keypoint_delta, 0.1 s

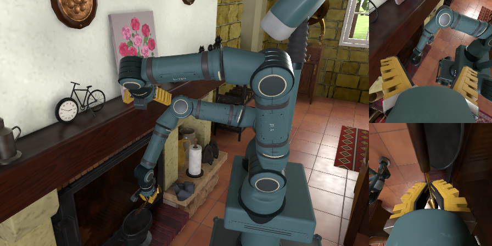R -161 936 1185, 4 95 31, -90 -10 43, 3. L -109 323 892, 10 65 76, 99 -1 -12, 87. Camera 1523, 1 41 91, 100 -1 0

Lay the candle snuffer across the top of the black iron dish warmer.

R480532496494499501502500497 L500500500504500500495500501
